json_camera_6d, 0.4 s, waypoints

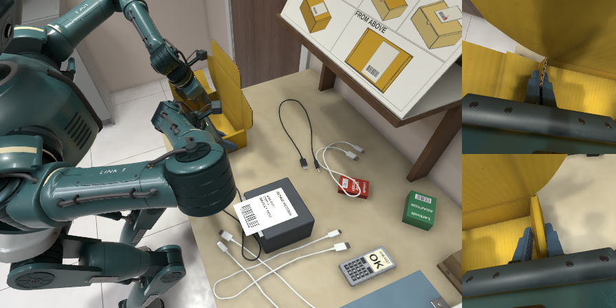R -4 -31 816, 66 25 71, 42 67 -62, 22. L -70 -163 941, 50 40 77, 42 66 -62, 2. Base. Camera 624, -8 -65 -75
{"right": {"position": [-0.004, -0.031, 0.816], "rotation": [0.626, -0.704, -0.335, 0.417, 0.665, -0.619], "gripper": 0.022}, "left": {"position": [-0.070, -0.163, 0.941], "rotation": [0.758, -0.631, -0.161, 0.421, 0.663, -0.619], "gripper": 0.002}, "base": [0.000, 0.000, 0.000]}

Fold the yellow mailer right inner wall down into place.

{"right": {"position": [0.000, -0.022, 0.817], "rotation": [0.633, -0.701, -0.328, 0.417, 0.666, -0.618], "gripper": 0.012}, "left": {"position": [-0.069, -0.162, 0.942], "rotation": [0.771, -0.621, -0.142, 0.422, 0.665, -0.616], "gripper": 0.000}, "base": [0.000, 0.000, 0.000]}
